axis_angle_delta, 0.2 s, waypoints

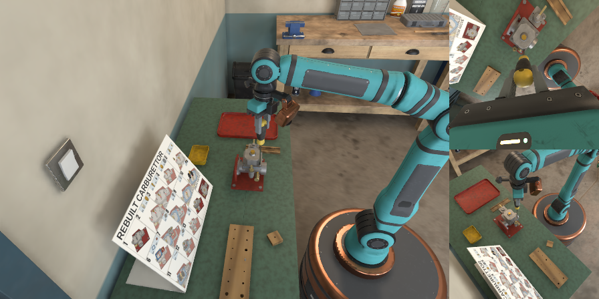R 553 104 286, 0 0 -100, -37 -93 0, 31. Camera 338 846 871, 33 -67 -66, -91 -41 -4

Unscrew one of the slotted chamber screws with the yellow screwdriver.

position: -0.1 0.0 0.3; rotation: 0.00 0.00 1.00 20.5; gripper: 2.2
